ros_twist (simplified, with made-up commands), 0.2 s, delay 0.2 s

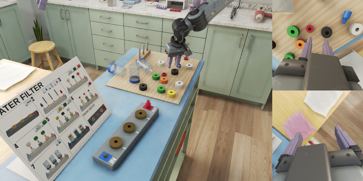R 429 -382 353, 46 -14 -88, -29 -96 0, 94. L 30 148 83, -8 -18 -98, -90 43 0, 32. Base. Camera 839 780 638, -54 -61 -58, -74 67 -1

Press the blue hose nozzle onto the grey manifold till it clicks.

right_twist: {linear: {x: 0.000, y: 0.000, z: 0.000}, angular: {x: 0.00, y: 0.00, z: 0.00}}
right_gripper: {position: 0.094}
left_twist: {linear: {x: -0.185, y: -0.065, z: -0.001}, angular: {x: -0.59, y: 0.34, z: -0.14}}
left_gripper: {position: 0.032}
cmd_vel: {linear: {x: 0.000, y: 0.000}, angular: {z: 0.00}}
